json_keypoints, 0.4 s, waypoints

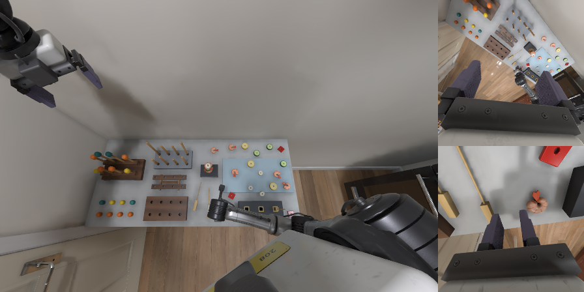R 200 -18 65, -2 1 -100, -50 -87 0, 30. L 593 134 637, 0 0 -100, 0 -100 0, 94. Base. Head -30 69. Camera 208 -28 924, 31 -18 -93, -50 -86 0
{"right": {"points": [202.6, -19.3, 185.1, 212.2, 3.5, 65.1, 187.2, -39.7, 65.3]}, "left": {"points": [592.7, 133.6, 756.7, 592.7, 76.6, 636.7, 592.7, 190.6, 636.7]}, "base": [0.0, 0.0, 0.000], "head": [-0.526, 1.200]}

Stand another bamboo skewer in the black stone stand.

{"right": {"points": [259.0, 6.1, 178.5, 244.9, 42.6, 62.3, 219.9, -0.6, 62.5]}, "left": {"points": [592.9, 133.7, 756.8, 592.8, 76.7, 636.8, 592.8, 190.7, 636.8]}, "base": [-0.2, 0.1, 0.000]}
